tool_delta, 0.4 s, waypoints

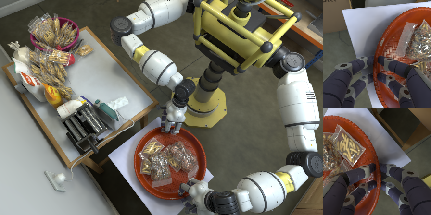R 131 1161 426, -17 94 -29, -5 28 96, 0, tips 29 -13 233, 29 11 234, -29 10 233, -29 -12 234. L 229 1163 51, -29 94 17, -41 -28 87, 0, tips 29 11 234, 29 -12 234, -29 -11 233, -29 12 234. Camera 1210, 7 90 44, 100 -8 0

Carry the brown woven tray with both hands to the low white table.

R499503503499501500500t500518492i500471485m500473486r500531485 L501500502502501500500t500480491i499529486m499531483r499469484
